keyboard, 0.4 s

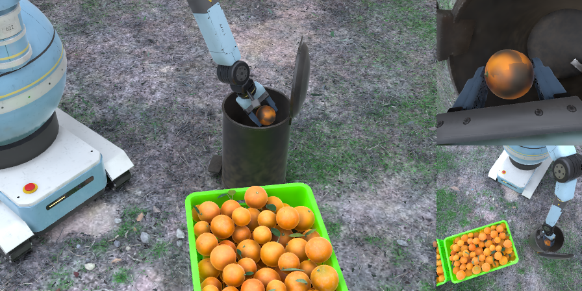R 160 1119 1465, 52 85 9, -74 50 -45, 67. Camera 1435, 0 65 76, 100 0 0

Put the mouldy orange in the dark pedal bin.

> d12 f33 w1 e1 z17
